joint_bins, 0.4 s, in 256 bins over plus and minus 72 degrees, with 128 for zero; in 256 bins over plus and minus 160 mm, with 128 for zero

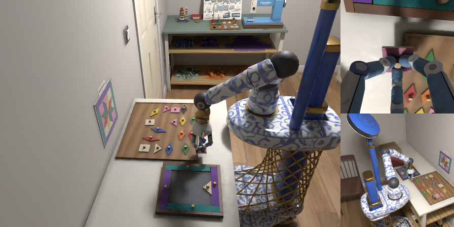R joints -91 51 -68 123 62 54 12, 360 234 864, 1 -1 -100, 90 -44 1, 7, tips 0 -11 146, 11 6 146, -10 5 146. Torso joints 531. Base. Camera 377 1150 1717, 10 -80 -59, -99 -9 -5

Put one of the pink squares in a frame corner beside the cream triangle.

120 137 132 106 126 137 158 0 128 128 128 128 128 128 128 128 128 127 128 128 128
